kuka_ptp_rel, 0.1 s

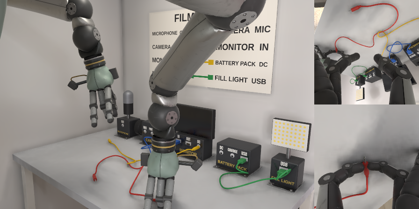R joints 84 11 -123 84 -56 -3 -47, 501 -64 -1, 0 -1 -100, -86 -51 1, 4, tips 0 -13 128, 23 99 132, 0 8 129, -23 100 132. L joints 100 45 -109 115 -62 -7 15, 524 162 195, 21 -17 -96, 79 61 7, 29, tips 0 24 145, 23 -102 130, 0 -22 147, -23 -102 129. Torso joints 860. Base. Camera -16 -510 395, 73 66 -20, 67 -74 0

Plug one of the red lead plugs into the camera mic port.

R: PTP_REL {A1 0.22, A2 0.18, A3 0.09, A4 0.34, A5 -0.15, A6 0.02, A7 0.10}
R: GRIP(0.0)
L: PTP_REL {A1 0.04, A2 -3.27, A3 -0.49, A4 2.45, A5 -0.62, A6 -6.53, A7 0.47}
L: GRIP(28.9)
